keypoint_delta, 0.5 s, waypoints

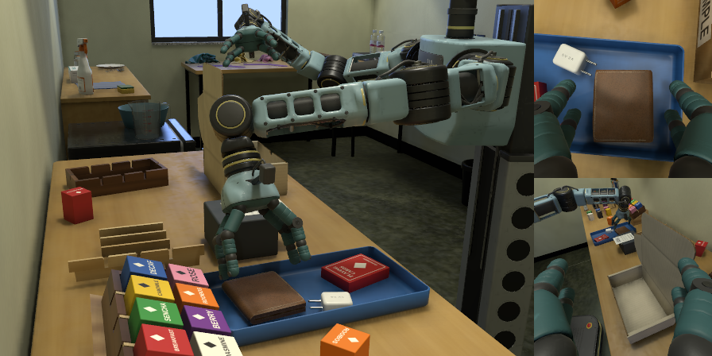R -43 123 1466, 4 31 -95, -99 13 1, 112, tips 19 -66 131, 19 66 131, -19 66 131, -19 -66 131. L -1 362 744, 23 85 -47, -90 1 -43, 98, tips 19 57 132, 19 -58 132, -19 -58 132, -19 58 132. Base. Camera 1234, 0 30 95, 100 -1 0

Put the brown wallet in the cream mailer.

R500500500 L507540487514502510484502495t500492500i500510501m500509500r500491500
